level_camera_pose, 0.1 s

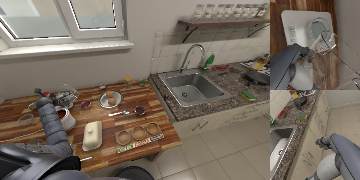R 576 364 66, -27 58 77, 96 18 20, 96, tips 15 -12 123, 21 106 124, 4 106 125, -13 107 122, -28 104 102. L -547 560 508, 35 32 88, 68 -74 0, 96, tips 14 13 122, 21 -109 123, 4 -105 126, -13 -102 122, -28 -101 104. Base. Head 16 44. Camera 677, 0 69 72, 100 0 0
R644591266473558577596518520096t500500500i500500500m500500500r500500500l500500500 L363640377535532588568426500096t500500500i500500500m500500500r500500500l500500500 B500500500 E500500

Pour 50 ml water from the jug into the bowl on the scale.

L363640377535532588568426500090t503454503i499531506m500513501
